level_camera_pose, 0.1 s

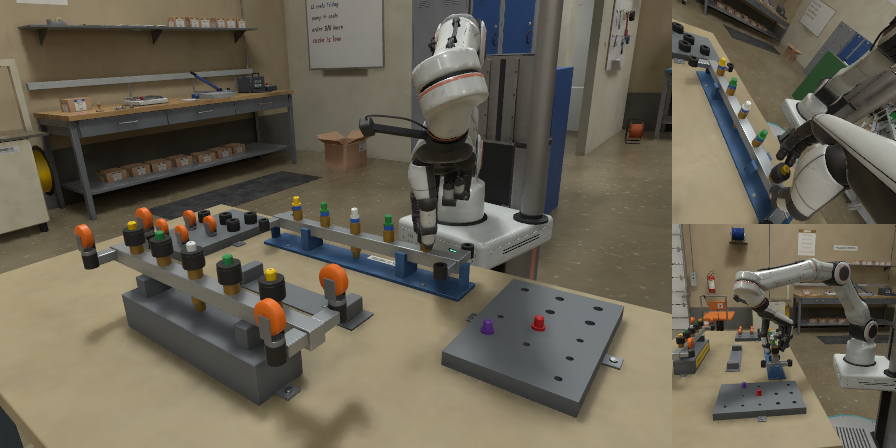R 147 298 788, 0 100 1, 14 -1 99, 43, tips 20 35 176, 34 100 177, 9 99 178, -14 58 86, -31 56 78. Base. Camera 402, -2 33 94, 100 5 0
R537574447500600501514499599043t500500500i500500500m500500500r500500500l500500500 B500500500

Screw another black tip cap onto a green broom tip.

R537571447500600501514499599043t501500501i500498501r500500503l501499506
